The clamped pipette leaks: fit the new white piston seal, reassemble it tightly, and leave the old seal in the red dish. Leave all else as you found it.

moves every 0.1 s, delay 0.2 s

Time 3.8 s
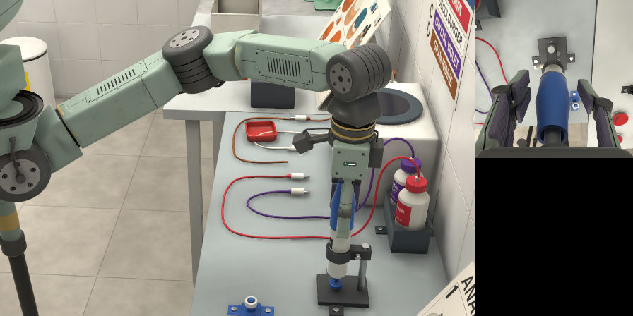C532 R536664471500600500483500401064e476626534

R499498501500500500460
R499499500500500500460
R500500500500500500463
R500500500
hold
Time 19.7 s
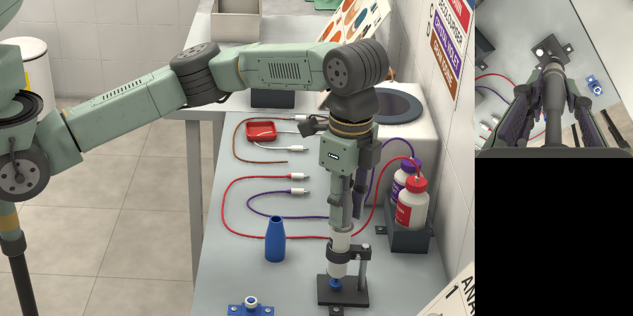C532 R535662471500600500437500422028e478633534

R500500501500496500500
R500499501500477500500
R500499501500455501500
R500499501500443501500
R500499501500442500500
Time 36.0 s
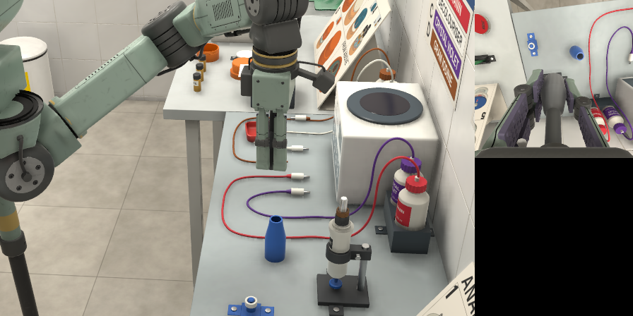C532 R506640477501600500528499596028e466618546

R486532502500553501500e495511516
R489533502500554501500e498515514
R492533502500553500500e497513513
R493534502500552500500e498515512
R494534501500554500500e498513511
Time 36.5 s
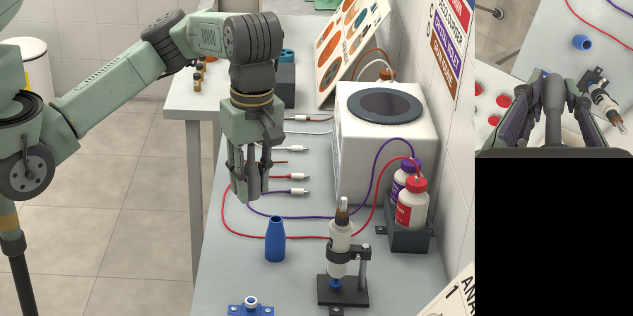C532 R499656479500600500594500534028e464625555

R495533501500553500500e498511509
R496533501500552500500e499514508
R497534501500552500500e499514508
R498534500500553500500e501515506
R498533500500553500500e504522505
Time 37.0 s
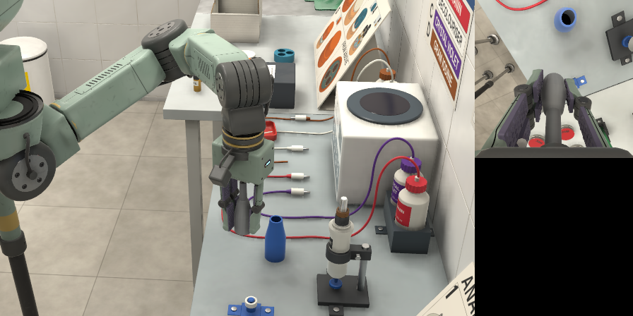C532 R496676479500600500576500435028e463634561

R499534500500553500500e505526504
R500534500500550500500e501515504
R499533500500542500500e500511503
R500529501500529500500
R500522500500515500500
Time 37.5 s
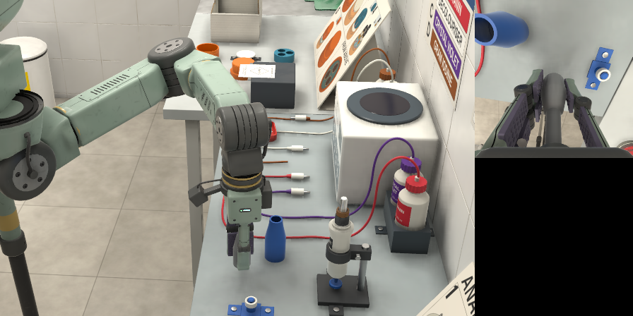C532 R496692479500600500503500400028e465642563

R500514500
hold
R500501500500500500500
hold
hold
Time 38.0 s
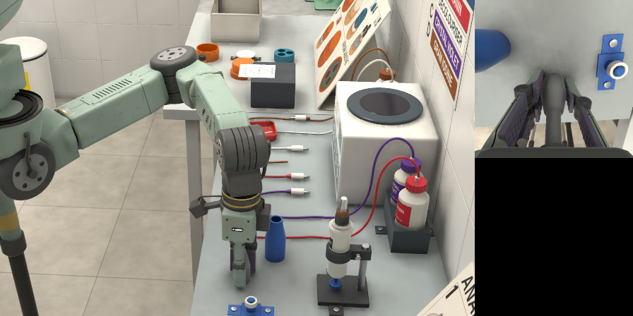C532 R495700479500600500484500401028e465647564

R500501500500500500518
hold
hold
hold
hold
hold
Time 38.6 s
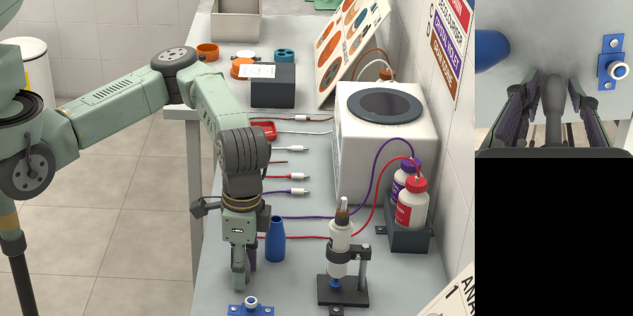C532 R495700479500600500484500401044e465647564

R500492500
R500479500
R500462500
R500448500
R503440499500500500488
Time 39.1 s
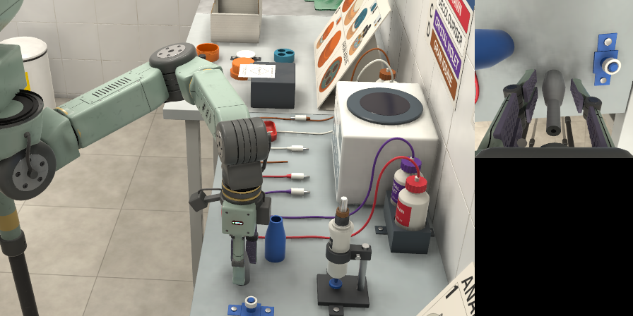C532 R495694479500600500484500401046e465645564

R509440498
R520444496
R535452493
R546463490
R553470489
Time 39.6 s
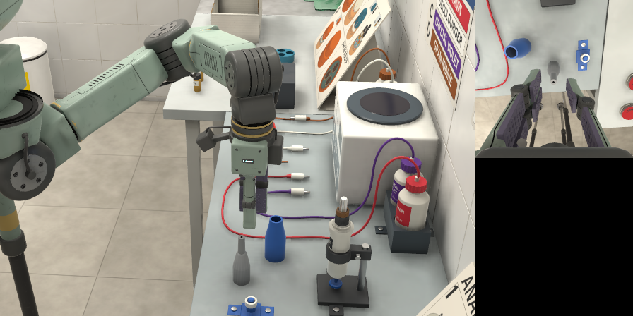C532 R501665478500600500484500401034e465631558

R555474489
R555477489
R547484491
R535495494
R521509497
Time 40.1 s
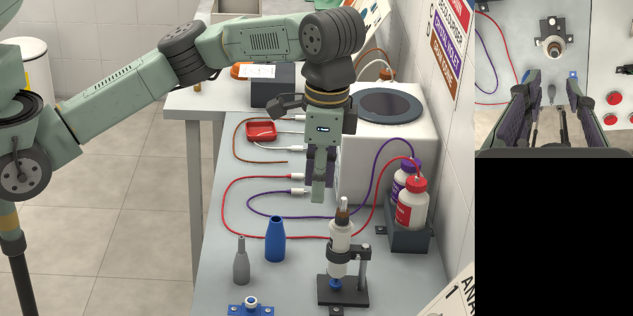C532 R528650473499600500484500401034e473624538

R510521498
R503526499
R501522501
R500513500
R500506500
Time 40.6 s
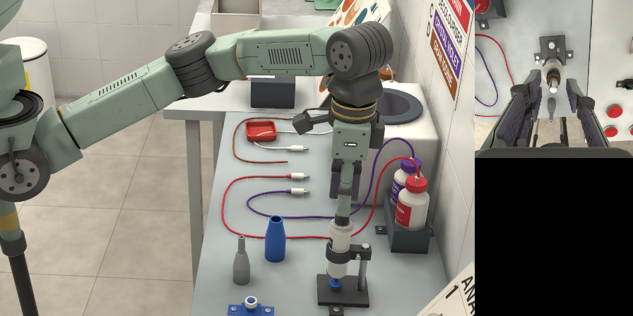C532 R535657471500600500484500401034e477628533

hold
hold
hold
R500500500500500500478
hold
hold
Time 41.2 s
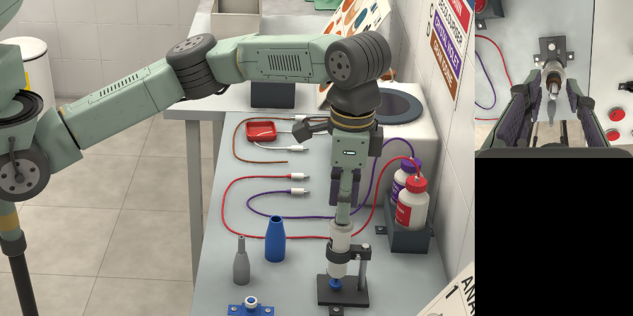C532 R535659471500600500484500401033e477628533

hold
hold
hold
hold
R500500500500500500490
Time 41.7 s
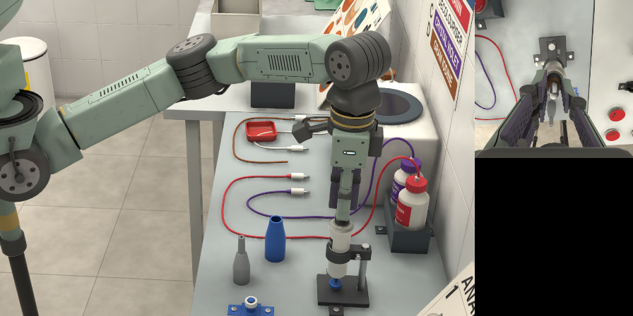C532 R535659471500600500484500401018e477628533

R500495500
R500486500
R500478500500499500500
R500476500500496500500
R499479505500494500500
R497486515500492500500
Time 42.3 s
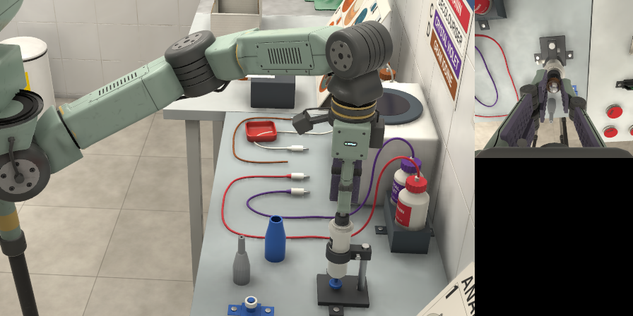C532 R535654471500600500484500401018e477626531

R494496531500487500500
R490507547500482500500
R488514558500478500500
R487516564500476500500
R487517565500476501500
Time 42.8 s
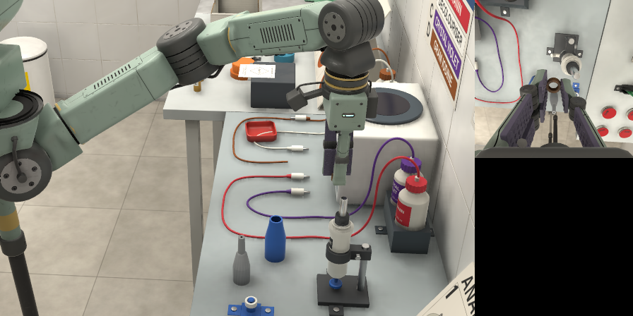C532 R533649483500600500504500400018e472623540

R487518565500476501500
R487517564500476501500e466507541
R487517566500475500500e464506538
R487516565500475500500e464507534
R487517564500476501500e467508529
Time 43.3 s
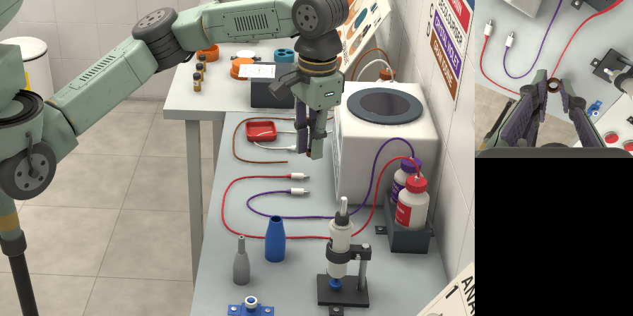C532 R526658516500600500545500411018e457628565

R487517564500476501500
R487517564501476500500
R487516564501475500500
R487516564500475500500
R487517564500476500500
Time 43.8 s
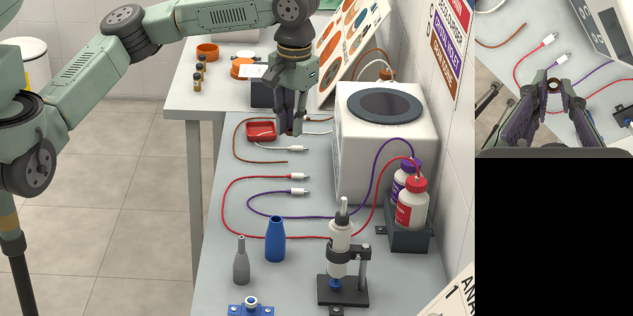C532 R519667550500600500579500439018e439632581

R487517565501476500500
R486517564501476500500
R487516563500476500500
R489515557500478500500
R492511543501484500500
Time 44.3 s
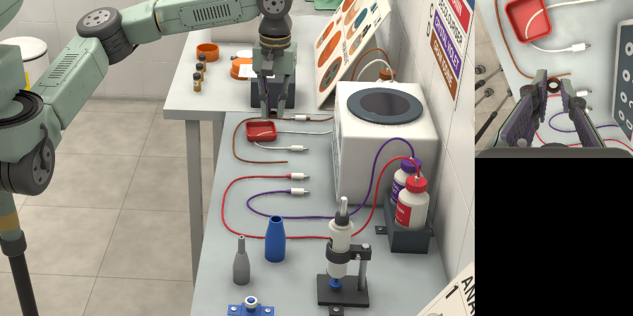C532 R513676583500600500598500479018e425637588

R494507526501490500500
R497503512
hold
hold
hold
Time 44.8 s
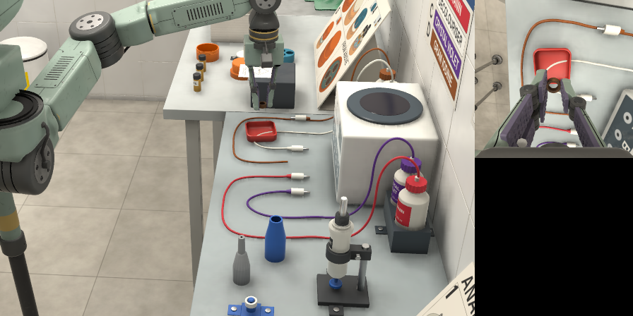C532 R508681603500600499600500505018e421639590

hold
hold
R501499499
hold
hold
hold
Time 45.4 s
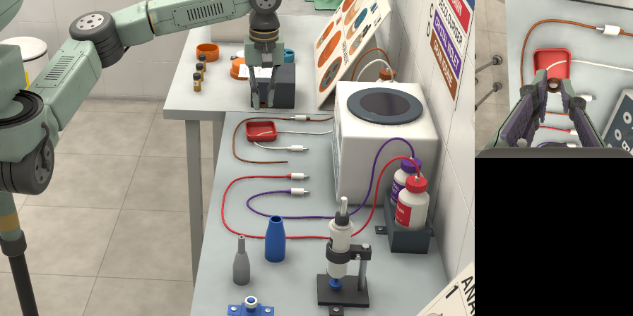C532 R509681603500600500600500505018e421639590

R498516501
R497532502
R497542502
R498538502
R499528501
R500517500
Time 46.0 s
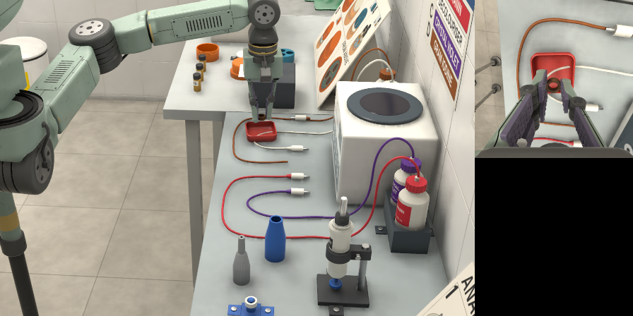C532 R508693603500600500600500505018e419647592

hold
R500502500
hold
R500500500
R500500500500500500510
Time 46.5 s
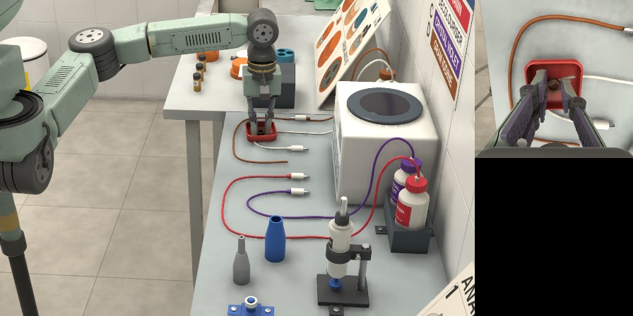C532 R508699604500600500600500505018e419649593

R500500500500500500508
hold
hold
R500497499500500500508
R500484499500502500500
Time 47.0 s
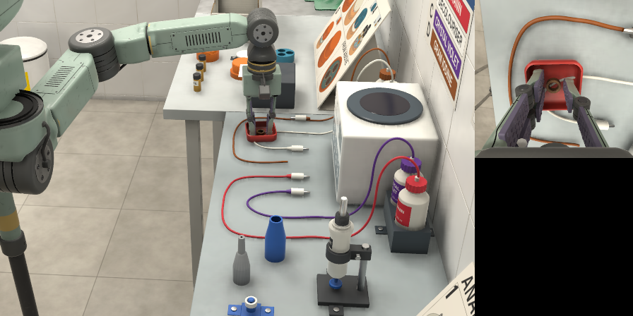C532 R508700604500600500600500505026e419649593

R500470496500506500500
R499461481500512500500
R498461464501517500500
R497471448501520500500
R496481438500521500500e499482496
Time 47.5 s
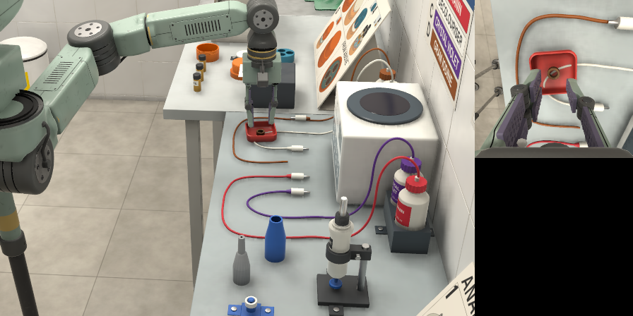C532 R508689601500600500600499496034e419644592

R496489433499521501500e501479494
R496492432499521501500
R497493432499521501500
R497493434499521500500
R496493432499521500500
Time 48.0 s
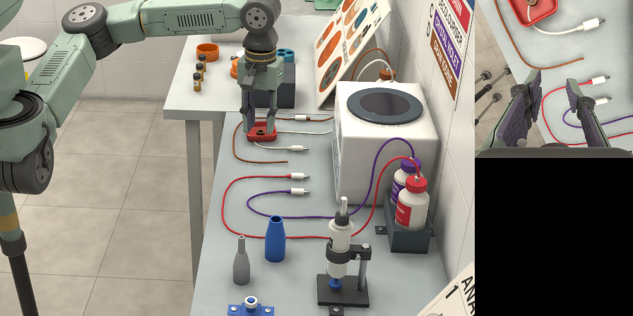C532 R506679569500600501592500460034e419634589

R496493433499521500500
R496492432499522501500
R497492433500521501500
R497492433500521500500e534490480
R496493432499521500500e535491477
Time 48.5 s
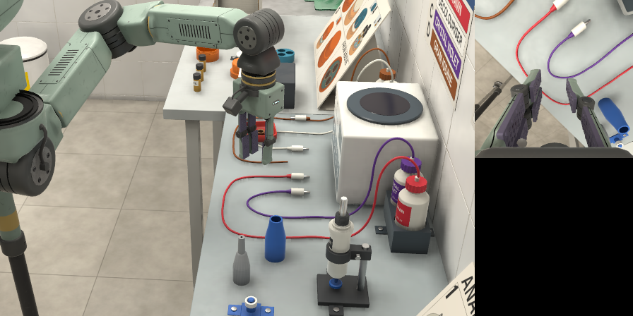C532 R504675535500600500570500429034e430631585

R496493432499521500500e536492474
R497493434499521500500e541500470
R496495432499521500500e544503466
R496500432499521500500e542502462
R497507434499521500500
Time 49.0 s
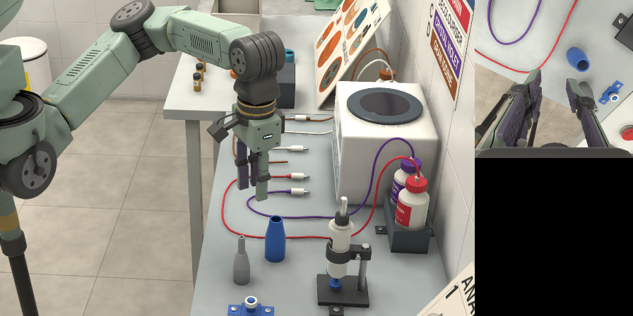C532 R502671500500600501539501408034e449627572

R497515435499521500500
R497531444500521500500
R498542457500520500500
R499542475499516500500
R499535488499512500500
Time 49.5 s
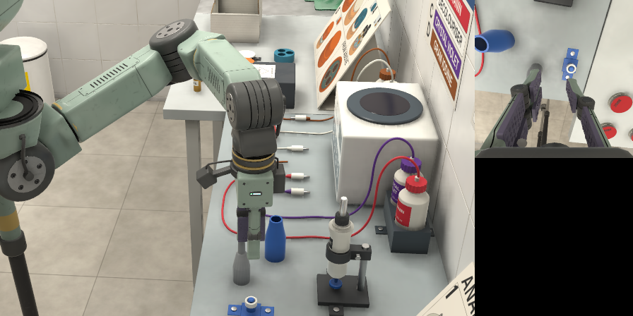C532 R500677467500600501502501400034e470630550

R500520498499506499500
hold
R501501501
hold
hold
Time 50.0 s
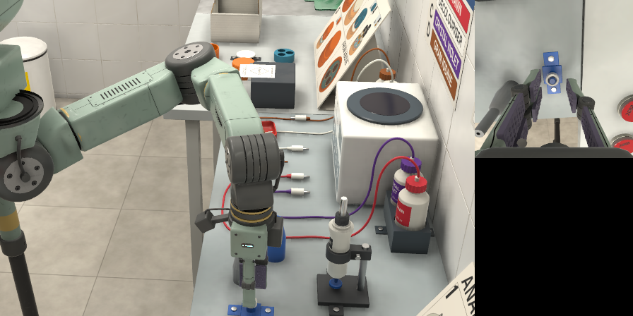C532 R499692460500600500484500401034e475638546

hold
R500500501
hold
R500500501
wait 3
R499506500
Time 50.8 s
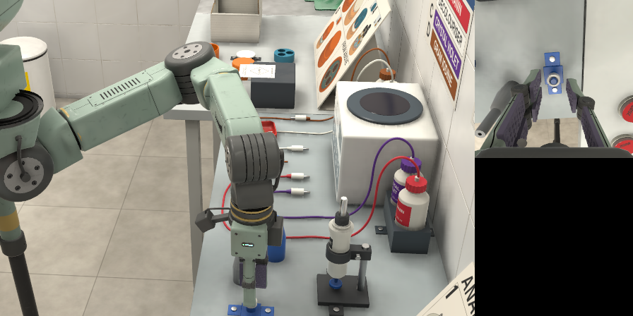C532 R499692460500600500484500401034e474638547

R499512500
R500513500
R500509500
R500505500
R500502500500500500478
hold
